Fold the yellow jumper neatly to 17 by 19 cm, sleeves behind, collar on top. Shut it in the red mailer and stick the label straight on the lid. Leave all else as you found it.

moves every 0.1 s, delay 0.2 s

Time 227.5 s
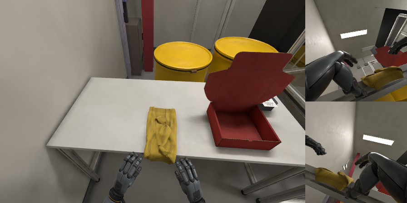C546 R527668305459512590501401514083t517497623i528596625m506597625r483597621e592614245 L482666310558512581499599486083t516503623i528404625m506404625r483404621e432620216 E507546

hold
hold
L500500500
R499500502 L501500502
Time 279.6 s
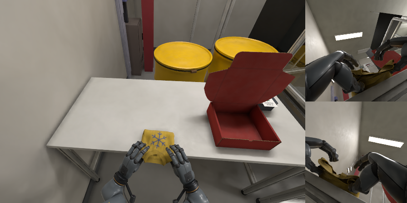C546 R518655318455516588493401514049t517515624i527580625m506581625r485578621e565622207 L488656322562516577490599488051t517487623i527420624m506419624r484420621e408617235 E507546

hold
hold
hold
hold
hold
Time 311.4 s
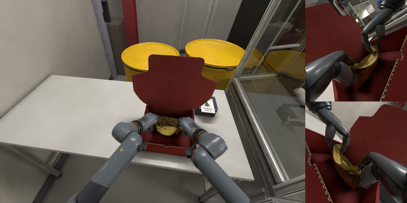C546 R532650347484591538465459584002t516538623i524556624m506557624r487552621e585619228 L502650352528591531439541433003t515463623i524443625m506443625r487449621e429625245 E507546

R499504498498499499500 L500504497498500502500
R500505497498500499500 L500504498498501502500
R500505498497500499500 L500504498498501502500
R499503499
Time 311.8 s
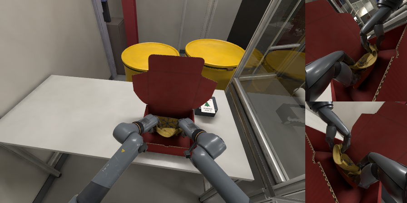C546 R531652345485593534463463585002t516538623i524556624m506557624r487552621e586619228 L502652351525593528438538431003t515463623i524443625m506443625r487449621e429625246 E507546

hold
hold
hold
hold
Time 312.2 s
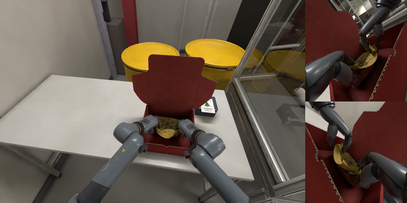C546 R531653345486594532463465586002t516538623i524556624m506557624r487552621e586619229 L502653350524593526437536431003t515463623i524443625m506443625r487449621e429625246 E507546

L500501499499500501500
R501501500499500499500 L499502499
R501502500 L499502499499500501500
R500502499499500499500 L499503499499500501500
R500501499 L500502500498500501500
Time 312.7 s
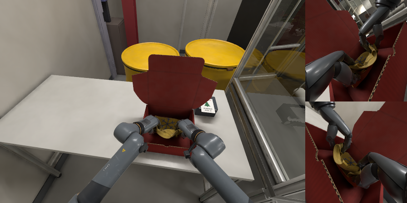C546 R531654345487594532463466586002t516538623i524556624m506557624r487552621e586618229 L502654350523594525436535431003t515463623i524443625m506443625r487449621e429625246 E507546

R500500500499500500500i499489496 L500501500
R501500500t502514495i499492497m500496498r500501500 L499500500499500501500t503485495i499509497m500505498r500498500
R501500500499500500500t501503499i500499499m500500499r499506500 Lt502496499i500502499m500501499r499494500
R501500500499500499500t501497501i500504501m500502501r499508500 L500499500500500501500t501503501i500497500m500498500r499493500
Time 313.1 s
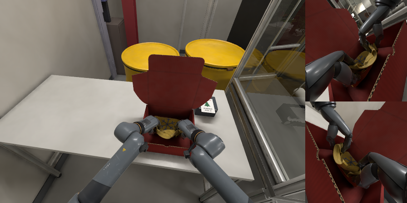C546 R531654345487594530463467587002t516538623i524556624m506557624r487552621e586618229 L502654350522595524436532430003t515463623i524443625m506443625r487449621e429625247 E507546

Rt501496501i500504501m500503501r499508500 Lm500498500r499493500
R500500500499500500500t500493501i501506500m500505501r499507500 L500500499499500501500t501506500i500495500m500495500r499492500
R500500500499500500500t500495500m500503500r500503500 Lt501503500i500498500m500497500r500496500
Rt500494500i501505500m500504500r500504500 Lt501507499i501494499m500495499r499494500
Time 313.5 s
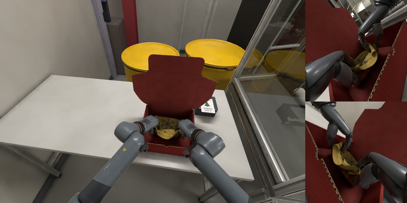C546 R532654345487595529463468587011t517533624i525561625m506561625r486561621e586618230 L502654350521595523436531430011t517467624i525439625m506440625r486441621e430625247 E507546

Rt500499500i500501500m500501500r500501500 Lt500503500i500498500m500499500r500498500
R499499499499500500500t500496500i500504500m500505500r500505500 L500499500499500500500t500505500i500495500m500495500r500495500
Rt500499500i500502500m500502500r500503500 L500499500499500501500t499502500i500498500m500497500
R500500500499500499500t500495500i501505500m500506500r499506500 Lt500504500i500495500m500494500r499494500
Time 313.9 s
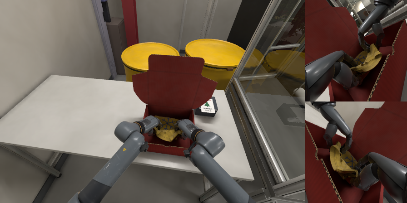C546 R532654345488595528463469588019t517529624i525564625m506564625r486564621e587618230 L502654350521595522436530430021t517472624i525435625m506436625r486436621e430625247 E507546

Rt500499500i500501500m500502500r500502500 Lt500501500i500498500m500498500r500497500
R500500499499500499500t500496500i500504500m500504500r500504500 L500500499499500501500t500503500i500496500m500496500r500496500
R500499498498500499500t500498500i500501500m500501500r500501500 L499499499498500501500i500498500m500498500
R500497497497500499500t500497500i500503500m500502500r500503500 L499498497498500502500t500503500m500498500
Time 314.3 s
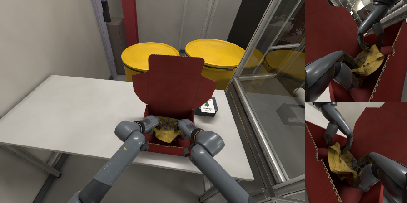C546 R532654344489596527462471588026t517525624i525568625m506569625r485569621e587618231 L502654349519596521435529429028t517475624i526431625m506431624r485431621e430625248 E507546

R500496496497500499500r500501500 L498497496498500502500i500499500m500499500r500499500
R499495494498500499500m500502500r500502500 L499496494498500502500
R499495493497500499500t500499500i500501500 L498495493497500502500
R500495493497500499500 L498494493497500502500
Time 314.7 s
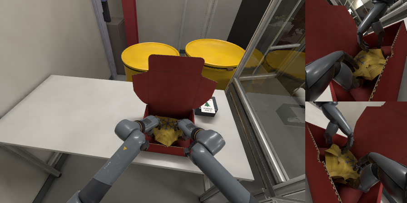C546 R532653342490597523462475589031t517523624i526571625m506571625r485571621e588618231 L501653348517597518435525429032t517478624i526429625m506429624r485429621e430625248 E507546

R500494494497500499500 L498493494498500502500
R500493494 L498493494498500502500
R499491494499500499500 L498492494
R500491493498500499500 L498491494499500501500
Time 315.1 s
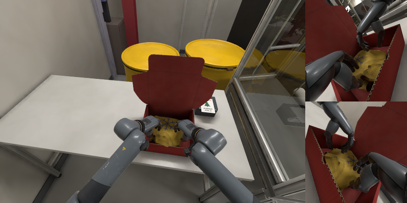C546 R531650340491598520462479590032t517522624i526571625m506572625r485572621e589617231 L500650345514598515434521428033t517478624i526429625m506429624r485429621e429625248 E507546

R500489494 L498489494
R501487495 L498487495499500501500
R501486495499500499500 L498486496
R500485495 L498485496499500501500e502501501
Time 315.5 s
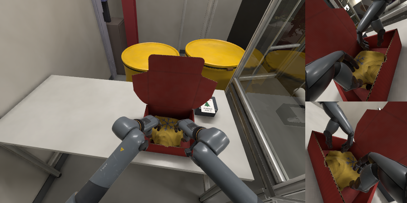C546 R532645337492598518462480590032t517522624i526571625m506572625r485572621e590616231 L499646342513598514434519428033t517478624i526429625m506429624r485429621e429625247 E507546

R500485495499500500500t500499500i500501500m500501500r500501500 L497485496t500501500i500499500m500499500r500499500e503501502
R501485495 L497484497e500500502
R502484496t500498500i500502500m500502500r500502500 L497484497t500502500i500498500m500498500r500498500
R503483497r500501500 L497483497
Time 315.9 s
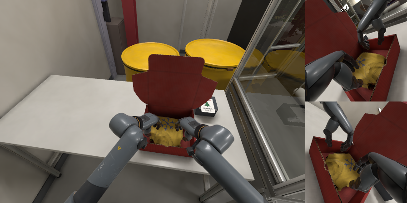C546 R532639335493598517462482590034t517522624i526572625m506572625r485573621e592615231 L498639341512598513434518427034t517478624i526428625m506428624r485428621e429625248 E507546

R503482497501500500500t500498500i500502500r500501500 L496482498501500499500t500502500i500498500m500498500r500498500
R503481496i500501500r500501500 L496481498
R504481496501500500500t500498500i500501500m500501500r500502500 L495480498t500502500i500498500m500498500r500498500
R504479497i500501500 L495480498i500499500r500499500
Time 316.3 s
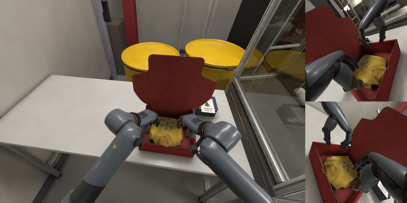C546 R533631333493598518462481590037t517520624i526574625m506574625r485574621e594614231 L496631340513598514434519427038t517480624i526426625m506426625r485426621e428625249 E507546

R504479497501500501500t500498500i500502500m500502500 L495479499501500499500t500502500i500499500r500498500
R504479498r500501500 L496478499i500499500m500499500r500499500
R504480498i500501500 L495480499
R502486499 L497488500
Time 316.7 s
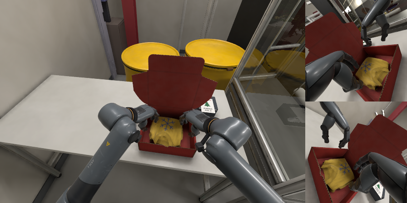C546 R535622332492598519462479590040t517518624i526576625m506575625r485576621e596612232 L495622339514598515434521428041t517482624i526425625m506425625r485424621e428624251 E507546

hold
R500500500 L500500500
hold
hold
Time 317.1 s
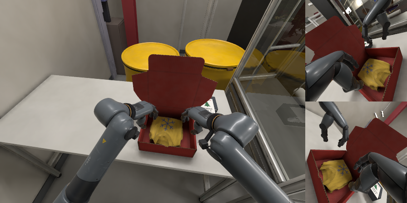C546 R536619332492598519462479590041t516518624i526576625m506576625r485576621e597612233 L494619339514598515434520428041t517482624i526424625m506424625r485424621e428624253 E507546

hold
Re501494497 Le501496496
R500501500e500490494 Le500491493
Re499488493 Le499487491
Re498487492 L500501500e498486491
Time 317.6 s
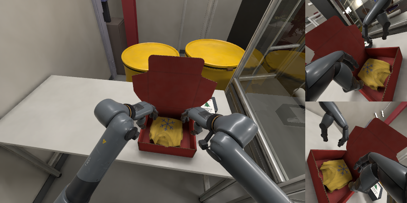C546 R536621332492598519462479590041t516518624i526576625m506576625r485576621e597611232 L494621339514598515434520428042t517482624i526424625m506424625r485424621e428624251 E507546

Re497485491 Le497483490
Re497483491 Le497481489
Re497482491 Le498480489
Re497482491 Le498480489
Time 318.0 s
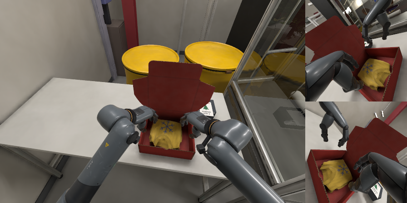C546 R536628332492598519462479590041t517518624i526576625m506576625r485576621e596612229 L494628339514598515434520428042t517482624i526424625m506424625r485424621e427624248 E507546

Re496482492 Le498479490
R500500500e496482493 Le498480491
Re497484494 Le499482493
Re497486495 L500500500e499484494
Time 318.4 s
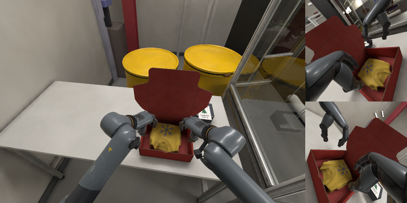C546 R536637332492598519462479590041t517518624i526576625m506576625r485576621e594613226 L494637339514598515434520428042t517482624i526424625m506424625r485424621e426624244 E507546

Re497488496 Le499486495
R500499500e498490497 L500499500e500489496
Re499494498 Le500493497
hold
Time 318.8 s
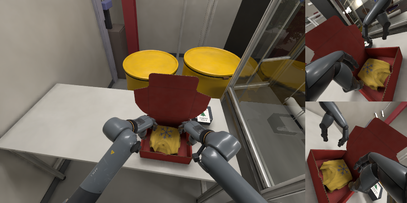C546 R536643332492598519462479590041t517518624i526576625m506576625r485576621e593614224 L494643339514598515434520428042t517482624i526424625m506424625r485424621e426624242 E507546

hold
R502501501500498499500 L499500501500502501500t500501500i500499500m500499500r500499500
R503501503499495498500t500498500i500502500m500502500r500502500 L498501503499504502500t500503500i500497500m500497500r500497500
R504502504498494497500t500497500i500503500m500503500r500503500 L497502504499506503500
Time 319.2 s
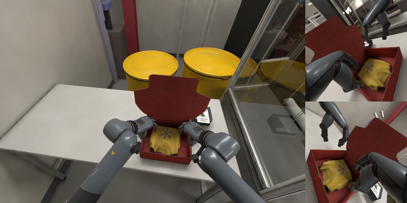C546 R536644332492598519461479590041t517518624i526576625m506576625r485576621e594614225 L493644339513598515433520428042t517482624i526424625m506424625r485424621e426624242 E507546

R504503504497493497500t500498500i500502500m500502500r500502500 L497503505499507503500
R505503504497492497500t500496500i500503500m500503500r500503500 L496503506499508504500t500503500i500497500m500497500r500497500
R506503505497492497500t500498500i500501500m500502500r500502500 L496503506498508504500i500498500m500498500
R507503505497491496500t500495500i500505500m500505500r500505500 L495504506498509505500t500504500i500496500m500496500r500496500
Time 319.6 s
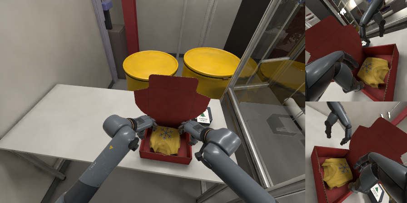C546 R538645333495599515451485586046t516515624i526578625m506579625r485579621e599610230 L492645341510599512425515435048t517485624i526421625m506421625r485421621e422623248 E507546

R507504506497490496500t500498500i500502500m500502500r500502500 L495504507498510505500t500502500i500498500m500498500r500498500
R507504506497490495500t500494500i501506500m500505500r500505500 L494504508498510505500t500505500i500495500m500495500r500495500
R507505506496489495500t500498500i500502500m500502500r500502500 L494505507498510505500t500502500i500498500m500498500r500498500
R507504506496489495500t500493500i501506500m500506500r499506500 L494505507498511506500t500506500i501494500m500494500r499494500
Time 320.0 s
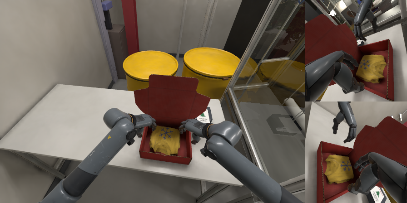C546 R541647336499600510438492578054t516511624i527582625m506582625r484582621e604605237 L489647344504600508416508446055t517489624i527418625m506417625r484417621e418621257 E507546

R507505507496488495500t500498500i500502500m500502500r500502500 L494505508498512506500t500502500i500498500m500498500r500498500
R507505507496488495500t501493500i501507500m500507500r499507500 L494505508498512506500t500507500i501493500m500493500r499494500
R508505507496488495500t501497500i500502500m500503500r500503500 L494506508498512506500t500503500i500498500m500498500r500498500
R508505506496488495500t500493500i501507500m500507500r499507500 L494505508498512506500t500508500i501493500m500493500r499493500
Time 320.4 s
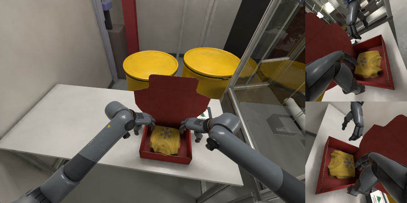C546 R544650338506600504425502566064t516506624i527587625m506587625r484587621e608599246 L486650347496600506408498461064t516493624i527413625m506412625r484413621e416618266 E507546

R508505506496488495500t500497500i500503500m500503500r500503500 L494505508497511506500t500503500i500498500m500498500r500498500
R507505506496488495500t500493500i501507500m500507500r499507500 L494505508497511506500t500507500i501493500m500493500r499493500
R507505506496488495500t500496500i500503500m500503500r500503500 L494505508498512506500t500503500i500498500m500497500r500497500
R507505506496489495500t500494500i501506500m500506500r499506500 L494505508498511506500t501507500i501493500m500493500r499493500
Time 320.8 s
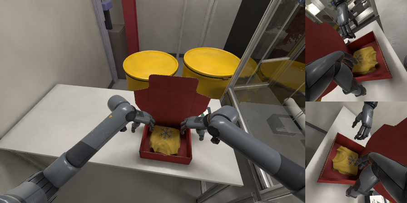C546 R548652341513599500415511551077t517500624i528593625m506593625r483594621e608595254 L484652351487599503403488478076t516500624i528407625m506407625r483407621e415614275 E507546

R507505506496489495500 L494506507498511506500t501503500i500497500m500497500r500497500
R507505506496490495500t500495500i500505500m500506500r499506500 L495505507498510505500t501506500i500496501m500494500r499494500
R507505505497490495500 L495505506498510505500t500503500i500497500m500497500r500497500
R506504505497491496500t500496499i500503499m500505499r500504500 L495504506498509505500t500504499i500496500m500495500r500495500
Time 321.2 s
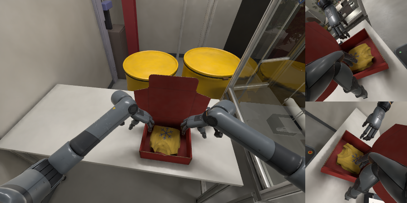C546 R551655343521598497409520535089t517494624i528600625m506600625r483600621e607593261 L481654354479598503402479494089t517506624i528401625m506401625r483401621e416610282 E507546

R505504504497491496500m500502499 L496504505499508504500i500497499
R505503504497492496500t500496499i500503499m500504500r500503500 L496503505499508504500t500504499i500497499m500496500r500496500
R505502504498493497500t500499500i500502500m500501500r500501500 L496503504499507504500t500502499i500498499r500498500
R503503503498494497500t501497499i500503499m500503500r500503500 L497502504499506503500t500503499i501495498m500497500r500497500
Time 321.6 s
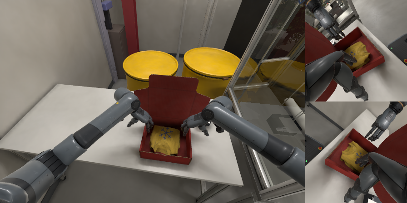C546 R554656345527596496406527522096t516490623i529603624m506604624r482604621e605591267 L479656357473596504404473508096t517510623i529399625m506396625r482396621e418607288 E507546

R503503502498495498500 L498503503499505502500
hold
hold
R500500499500500499500
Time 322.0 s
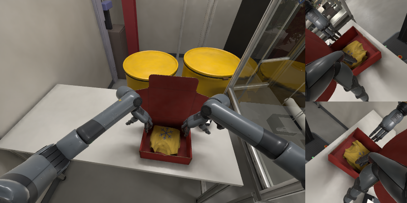C546 R556657346530595495406530514096t517487622i529603625m506607624r482607621e603591270 L477657358470595505406470515096t517513622i529398625m506393625r482393621e419606290 E507546

L500499499500500501500
L500500500
L500500501500500500500
hold
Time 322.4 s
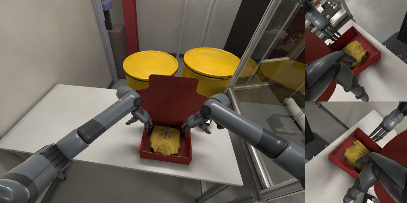C546 R556657346531595495406531514096t517487622i529603625m506607624r482607621e603591270 L477657358469595505406469515096t517513622i529398625m506393625r482393621e419606291 E507546

R500502500 L500502500
R501504500 L500505499
R501506501 L500506499
R501506501 L500506500
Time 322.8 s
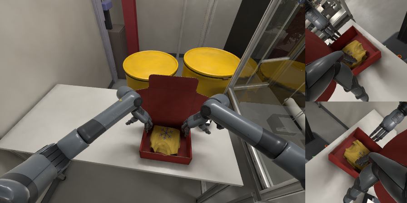C546 R556658346531595495406531514096t517487622i529603625m506607624r482607621e603591270 L478658358470595505406469515096t517513622i529398625m506393625r482393621e419606290 E507546

R501505501 L500506501
R501505500 L500506500
R501506500 L500505500
R501506500 L500505500
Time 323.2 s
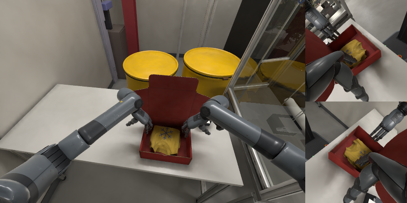C546 R556661346531595495406531514096t517487622i529603625m506607624r482607621e602592270 L478661358470595505406469515096t517513622i529398625m506393625r482393621e420606290 E507546

R501505500 L500505500
R501505501 L500506500
R501505501 L500506500
R501505501 L500505500
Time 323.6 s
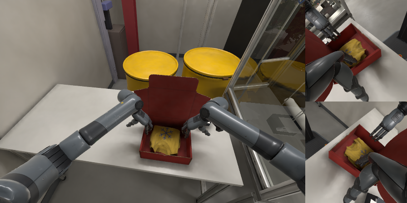C546 R557663347531595495406531514096t517487622i529603625m506607624r482607621e602593270 L477663358470595505406469515096t517513622i529398625m506393625r482393621e420606290 E507546

R501506500 L500505500
R500506500 L500506500
R500505500 L500506500
R500505500 L500505500
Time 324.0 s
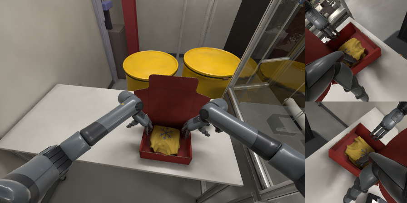C546 R557666347531595495406531514096t517487622i529603625m506607624r482607621e601593270 L477666359470595505406469515096t517513622i529398625m506393625r482393621e421607290 E507546

R500506499 L500505499
R500506499 L500506499
R500505500 L500506500
R500505500 L500505500
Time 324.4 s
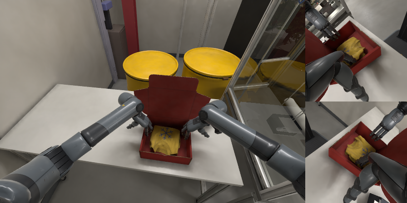C546 R557668347531595495406531514096t517487622i529603625m506607624r482607621e600594270 L477668358470595505406469515096t517513622i529398625m506393625r482393621e421607290 E507546

R501506500 L501505500
R501506500 L500506500
R500506500 L500506500
R500505500 L500505500
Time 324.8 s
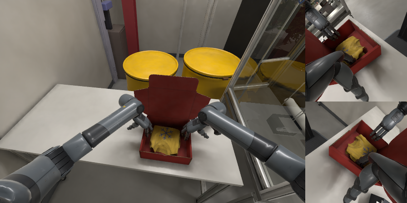C546 R557671347531595495406531514096t517487622i529603624m506607624r482607621e599595270 L478671358470595505406469515096t517513622i529398625m506393625r482393621e422608290 E507546

R500505500 L500505500
R500506500 L500505500
R500506500 L500506500
R500505500 L500506500
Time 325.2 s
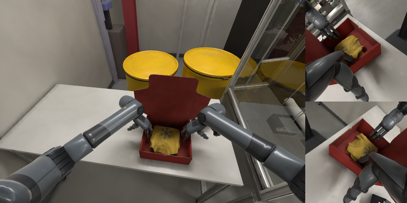C546 R557673347531595495406531514096t517487622i529603624m506607624r482607621e599596270 L478673359470595505406469515096t517513622i529398625m506393625r482393621e423608290 E507546

R500505500 L500505500
R500506499 L500505500
R500506499 L500505499
R500506500 L500505499
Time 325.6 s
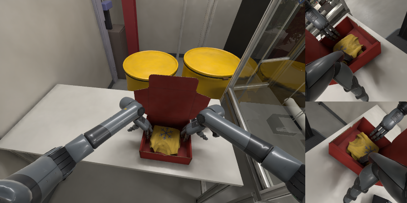C546 R557675347531595495406531514096t517487622i529603624m506607624r482607621e598597270 L478675359470595505406469515096t517513622i529398625m506393625r482393621e423608289 E507546

R500506500 L500506500
R500506500 L500506500
R500506500 L500505500
R500505500 L500505500
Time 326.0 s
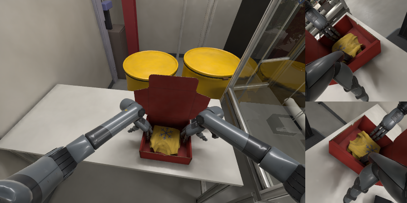C546 R558678347531595495406531514096t517487622i529603624m506607624r482607621e597597271 L478678358470595505406469515096t517513622i529398625m506393625r482393621e424609289 E507546

R500505500 L500506500
R500506500 L500505500
R500506500 L500505500
R499505500 L500505500
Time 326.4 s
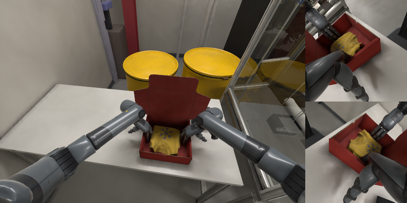C546 R558681347531595495406531514096t517487622i529604624m506607624r482607621e596598271 L478680359469595505406469515096t517513622i529398625m506393625r482393621e425609289 E507546

R500505499 L500505499
R500503499 L500503500
R500501500
hold
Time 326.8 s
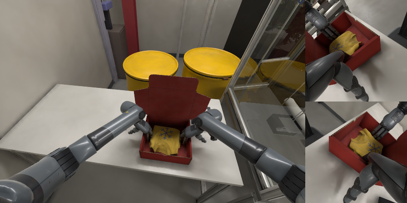C546 R557683347531595495406531514096t517487622i529604624m506607624r482607621e595599271 L477682358469595505406469515096t517513622i529398625m506393625r482393621e426609289 E507546

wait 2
R499500500 L501500499
R498500500501501501500 L501500499499500499500
R497500500 L502500499
R497500501500500501500 L502500500500499499500
